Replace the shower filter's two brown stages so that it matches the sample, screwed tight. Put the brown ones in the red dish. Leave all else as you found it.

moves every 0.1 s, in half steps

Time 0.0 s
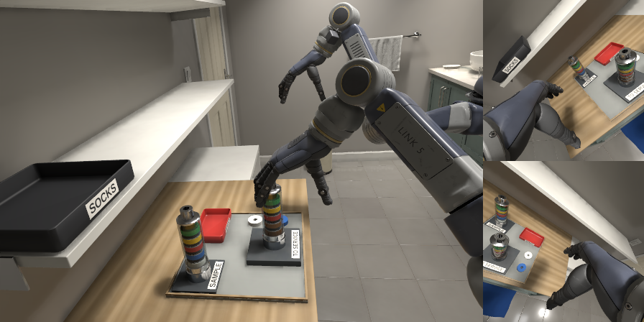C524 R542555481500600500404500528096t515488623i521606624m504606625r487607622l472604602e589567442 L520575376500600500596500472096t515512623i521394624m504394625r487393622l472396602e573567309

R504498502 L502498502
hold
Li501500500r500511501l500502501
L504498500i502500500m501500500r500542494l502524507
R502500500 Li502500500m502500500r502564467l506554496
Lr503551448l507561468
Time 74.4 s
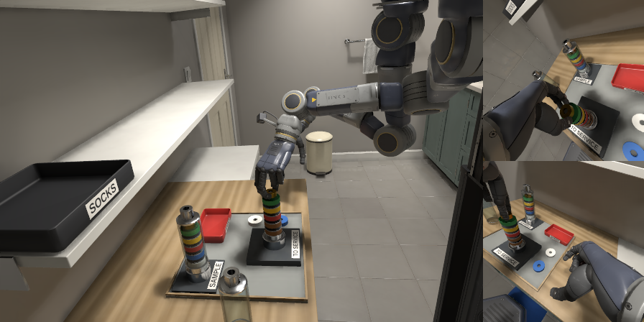C524 R532611494503591458400500493044t515507625i516587626m506544574r490540566l479539560e606587466 L512605437500600501559500581024t515472624i524434625m506434625r490457556l478459551e604547430

L500500496500390500500i498515495e394460536
L500500494500390498500
L500500494500390498500t503474491i498514496
L500500494502390500500e382462502
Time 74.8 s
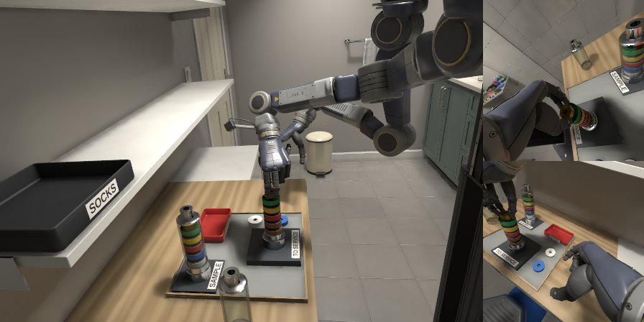C524 R532611494503591458400500493044t515507625i516587626m506544574r490540566l479539560e606587466 L511605437500600499480500598024t514473624i524435625m506434625r490457556l478459551e580539436

L502500494502390500500t503475491i498512496m500511495
L502498494502412498500t502486496i498507498m500507498
L502498496502456498500t500499500i500501500m500501500
L502500496t501501500i500498500m500499500
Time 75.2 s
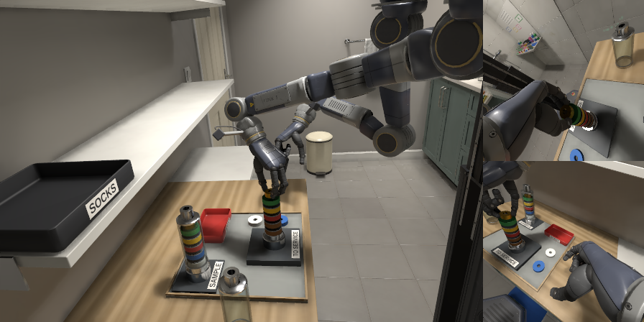C524 R532611494503591458400500493044t515507625i516587626m506544574r490540566l479539560e606587466 L511605437500600499435501576026t513475624i524434625m506433625r490457556l478459551e564534434

L502500496502498500500t501502500i500497500m500497500
Lt501502500i500496500m500496500
Lt501505500i500494500m500494500r500501502l500501501
Lt502505500r500503503l500501503
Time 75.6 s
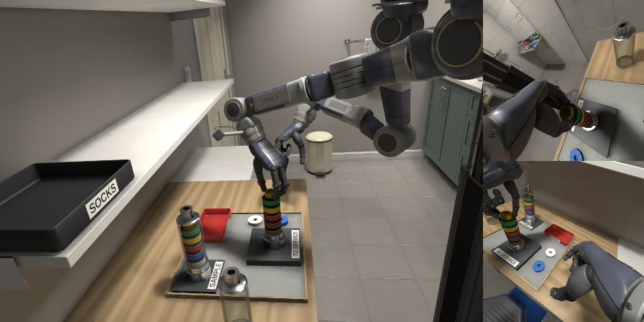C524 R532611494503591458400500493044t515507625i516587626m506544574r490540566l479539560e606587466 L511605436500600500435500576033t514478624i524430625m506429625r490457556l478459551e564534434

Lt501503500i499497500r500502506
L502498498500506500500t501500500r500500505l501501505
L504498498500542500500r500500503e532506508
L504500500500584502500i500499500r500500502l500500503
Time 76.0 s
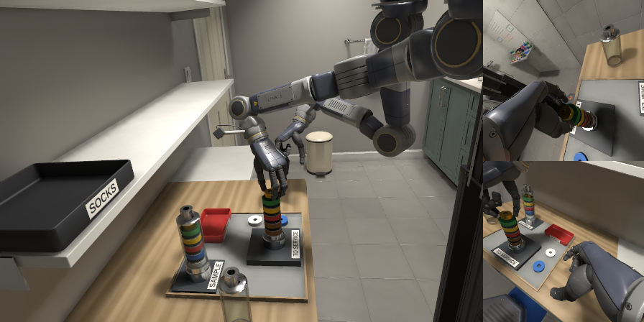C524 R532611494503591458400500493044t515507625i516587626m506544574r490540566l479539560e606587466 L511605436500600500453500588039t515480624i524427625m506427625r490459562l479460557e567534434

L504500500500604502500r500500502l500500502e600530512
L504498498500608500500r500500502l500500502
L502498496500610500500r500500502e614540488
L502498498500610502500
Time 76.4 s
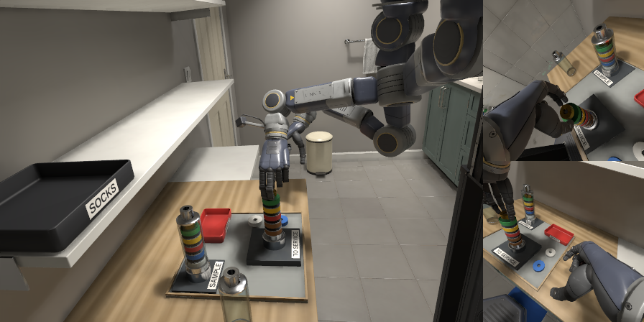C524 R532611494503591458400500493044t515507625i516587626m506544574r490540566l479539560e606587466 L511605437500600501534499594039t515480624i524426625m506427625r490459565l478460559e591542435

L502500498500610502500r500501501l501501501e602536468
L502500498500608500500r500501501
L502500498500602500500
L502500496500594502500
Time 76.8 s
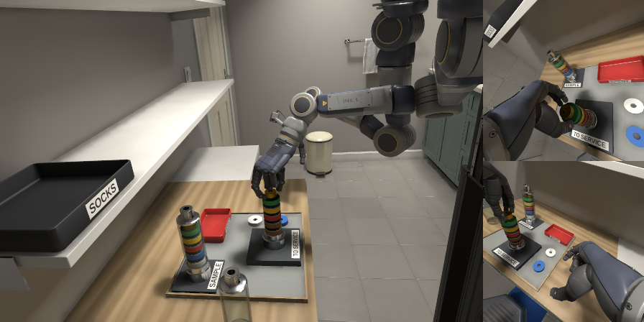C524 R532611494503591458400500493044t515507625i516587626m506544574r490540566l479539560e606587466 L511605437501600501591499541039t515480624i524426625m506427625r490460566l479461560e610549428

L502500496498588502500e530536464
L502500496498586502500
L502498498500586500500e492552464
L502498498500590500500
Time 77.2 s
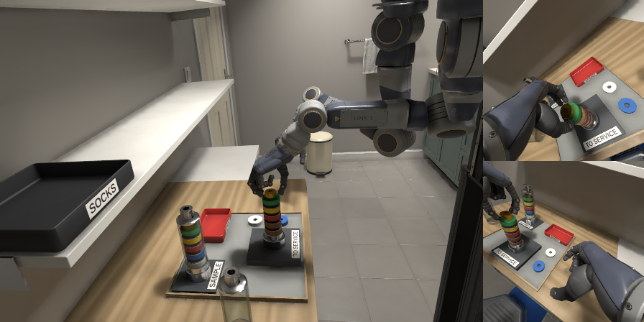C524 R532611494503591458400500493044t515507625i516587626m506544574r490540566l479539560e606587466 L511605436500600500599500485039t515480624i524426625m506427625r490460566l479461560e613558420

L502500500502598500500
L502500500502604500500
L502500498500608500500e408546470
L504500498500610498500
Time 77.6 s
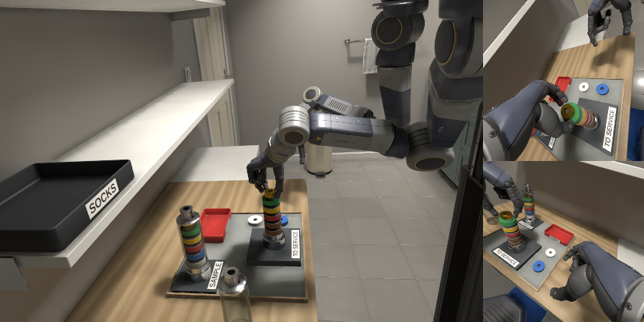C524 R532611494503591458400500493044t515507625i516587626m506544574r490540566l479539560e606587466 L511605436499600499551500414039t515480624i524426625m506427625r490460566l479461560e599572411

L504502500502610498500e392506502
L504502498500610498500
L502498498500608498500t500498500i500502500m500501500
L502498494500576498500t500490500i500510500m500510500e428484504
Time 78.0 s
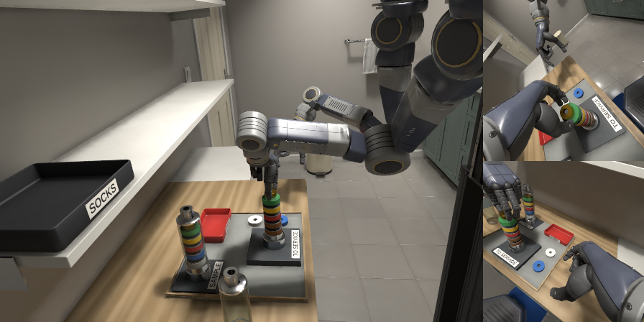C524 R532611494503591458400500493044t515507625i516587626m506544574r490540566l479539560e606587466 L511605437499600499481499402038t515480624i524427625m506427625r490460566l479461560e576572411

Lt500494499i500503499m500503499
Lt500499500i500501500m500501500
Lt500494499i499504499m500504499
Lt502478494i499513498m499512497r500499498l500499498
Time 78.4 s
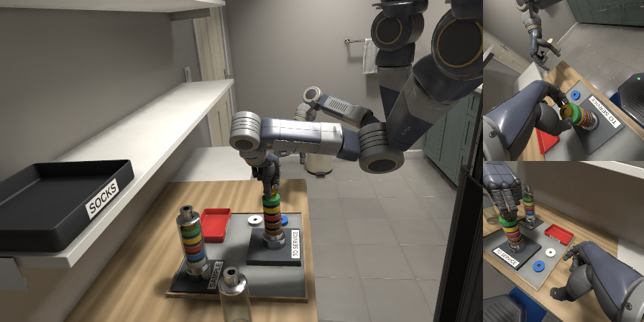C524 R532611494503591458400500493044t515507625i516587626m506544574r490540566l479539560e606587466 L512605436500600500468500405027t515474624i523432625m506432625r490460566l479461560e573570411

L500500498500498500500t504464486i498519494m499518493r500500497l500500497
L500500498502466500500t505462483i498519494m499519492r500500497l501500497
L500500500502422500500t503466485r500500497l501500497e568514498
L500500500500396500500t503463484i497519494m500519492r500500497
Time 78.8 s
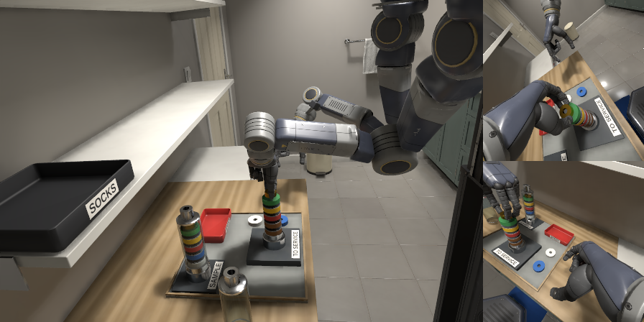C524 R532611494503591458400500493044t515507625i516587626m506544574r490540566l479539560e606587466 L512605436500600500506500400023t516472624i525435625m506434625r490460562l479461556e580572411

L500500500500390500500t502464484i496518494m500518492r500500497l500500498e604508494
L500500498500390500500t502467486i497516494m500517493r500500497l500500498
L500500498500390500500t502470488i497514495m499515494l500500498e600476510
L498500496500394500500t503474490i498512496m499513495r500499497l500499498
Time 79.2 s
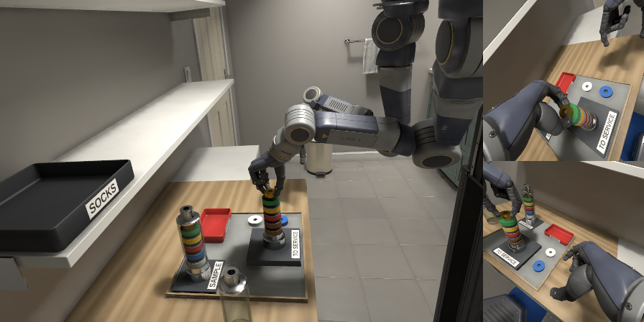C524 R532611494503591458400500493044t515507625i516587626m506544574r490540566l479539560e606587466 L512605437501600500572500430023t515472624i525435625m507433625r490460559l479461554e602571411

L500500496498398500500t503476492i497511497l500499498
L500500494498402500500t503477492i497510497m499512496
L500502494498408500500t502480493i498509497m500511496r499499499l500499499
L502502494498412500500t502478493i498511497
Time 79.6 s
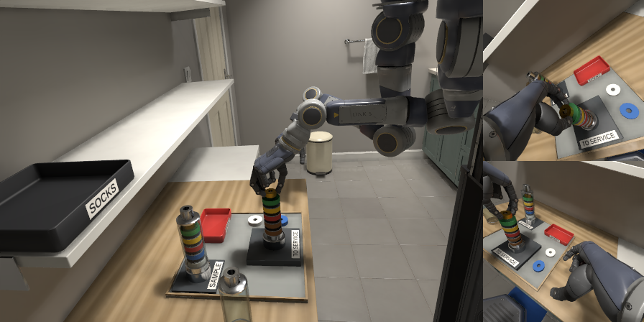C524 R532611494503591458400500493044t515507625i516587626m506544574r490540566l479539560e606587466 L512605437501600500600499505024t516472624i524434625m506433625r490459557l479459552e614556421

L502500494498410500500t501477493m500512496r499499499l500499499
L500500494500408500500t502473491i498514496m499514495r500498499
L500500494500404500500t502472490m499515494
L502500494498396500500t503473490e426470540
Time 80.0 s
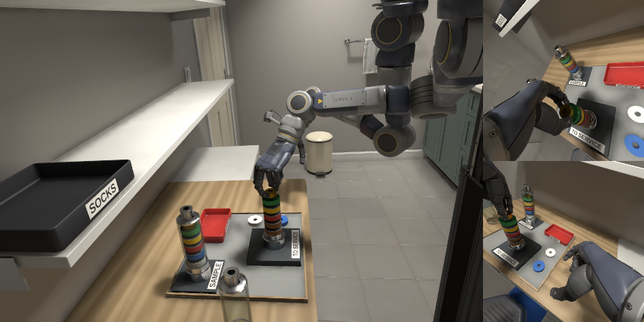C524 R532611494503591458400500493044t515507625i516587626m506544574r490540566l479539560e606587466 L511605437500600501572500569023t515472624i525435625m506433625r490457556l478459551e608549428

L502500494498390498500i497513496m500514495
L502500494500390498500t502475491
L502500494500390500500e384456524
L502500494500390500500
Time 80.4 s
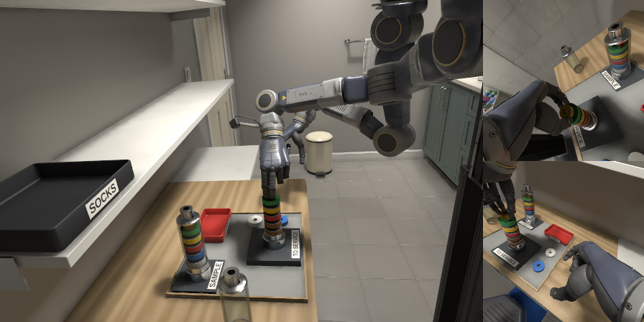C524 R532611494503591458400500493044t515507625i516587626m506544574r490540566l479539560e606587466 L511605437499600500496500600024t515472624i524435625m507433625r490457556l478459551e586541435

L502500494502390498500t502476492i498512496m499512495
L502500494502390500500t501479494i498510497m499511496e390462490
L504500496502420500500t501490498i499505499m500505499
L504500496502466500500t501500500i500499500m501500500
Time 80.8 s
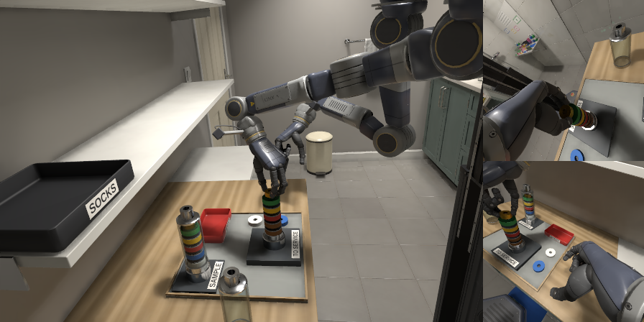C524 R532611494503591458400500493044t515507625i516587626m506544574r490540566l479539560e606587466 L511605437500600500435500576025t514474624i524435625m507433625r490457556l478459551e565533434

Lt501501500i500498500m500498500
Lt501502500i500497500m500497500
Lt501502500i500496500m500496500
L500500496t500505500i500494500m500495500r500502502l500501501
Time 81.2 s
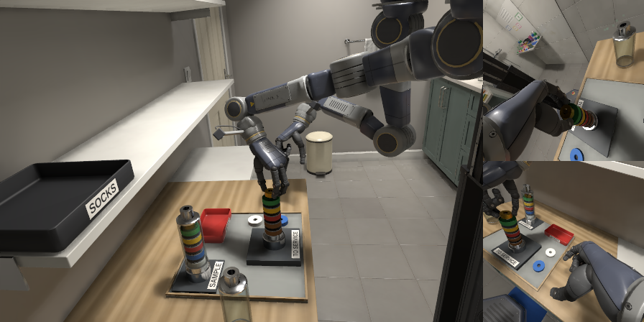C524 R532611494503591458400500493044t515507625i516587626m506544574r490540566l479539560e606587466 L512605437500600500435500576032t515477625i524431625m507429625r490457556l478459551e564533434

Lr500501504l500501503
L500498496500500500500t500503500r500503504l501502507
L502498498500510500500r500501506
L502498498500550500500r500501503l500500503
